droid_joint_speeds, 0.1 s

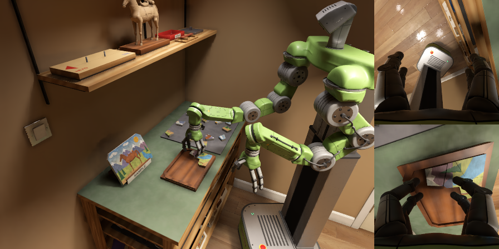R joints -11 15 47 41 138 125 7, 595 -89 859, 3 4 -100, -77 63 0, 64, tips 18 -40 146, 18 40 146, -18 38 147, -18 -39 147. L joints -4 -50 80 87 109 160 -128, 357 181 908, 0 0 -100, 49 -87 0, 126, tips 18 74 147, 18 -74 147, -18 -74 147, -18 74 147. Torso joints 702. Base. Camera 653 965 1680, -2 -85 -52, -100 1 1

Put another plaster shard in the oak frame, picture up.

[0.21, -0.31, 0.31, 0.18, -0.18, 0.27, 0.28, 0.49, 0.000, 0.000, 0.000, 0.000, 0.000, 0.000, 0.000, 0.000, 0.000, 0.000, 0.000, 0.000, -0.01, 0.06, -0.14, 0.06, 0.04, -0.05, 0.05, 0.00, 0.000, 0.000, 0.000, 0.000, 0.000, 0.000, 0.000, 0.000, 0.000, 0.000, 0.000, 0.000, 0.022, 0.000, 0.000, 0.00]
